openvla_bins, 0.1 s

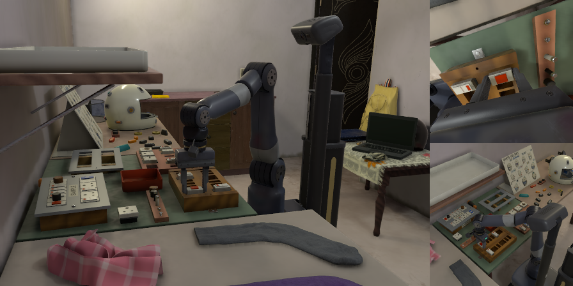R -62 137 1188, -2 97 24, -96 5 -28, 52. Base. Camera 462, 1 -97 -25

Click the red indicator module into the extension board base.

128 128 128 128 128 128 144 128 128 128
